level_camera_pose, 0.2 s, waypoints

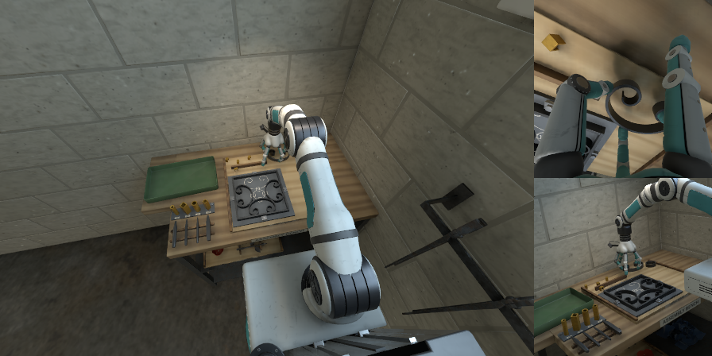R 32 793 759, -2 100 -2, 96 1 -28, 90, tips 0 -36 146, 97 -32 142, 40 51 147, -34 47 147, -89 -29 145. Base. Camera 854, 0 80 60, 100 0 0
R508698440498600498596501472090t500500500i500500500m500500500r500500500l500500500 B500500500

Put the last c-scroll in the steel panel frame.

R506693435498600497596501472075t500514495i503499498m483483498r511494499
